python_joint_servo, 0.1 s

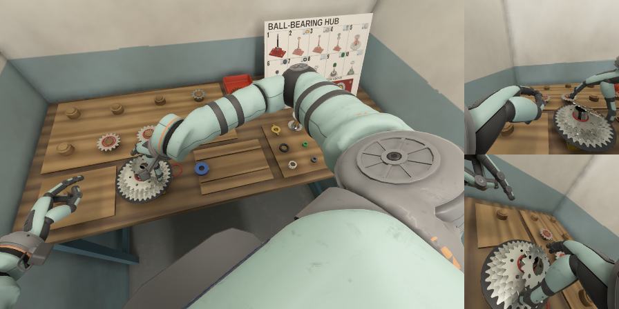R joints 63 46 -73 122 57 -81 109, 417 -32 94, -7 21 -98, 97 23 -2, 81, tips 14 -1 105, 20 107 95, 4 109 100. L joints 0 25 -13 137 50 -70 66, 389 111 137, 17 -69 -71, -98 -5 -18, 0, tips 27 -66 80, 24 -92 102, 4 -34 54. Torso joints 282. Base. Camera 94 -42 579, 41 -34 -84, -58 -81 5
right.servo_j([1.099, 0.798, -1.276, 2.123, 0.991, -1.420, 1.905])
right.gripper.move(0.081)
right.move_thumb(0.014, -0.001, 0.105)
right.move_index(0.020, 0.107, 0.095)
right.move_middle(0.004, 0.109, 0.100)
left.servo_j([0.007, 0.428, -0.231, 2.383, 0.880, -1.228, 1.146])
left.gripper.move(0.000)
left.move_thumb(0.027, -0.066, 0.080)
left.move_index(0.024, -0.092, 0.102)
left.move_middle(0.004, -0.034, 0.054)
torso.move(0.282)
base.move(0.000, 0.000, 0.000)

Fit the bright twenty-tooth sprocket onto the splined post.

right.servo_j([1.092, 0.786, -1.281, 2.115, 0.973, -1.423, 1.911])
right.move_thumb(0.015, -0.004, 0.105)
right.move_index(0.020, 0.108, 0.094)
left.move_index(0.024, -0.091, 0.102)
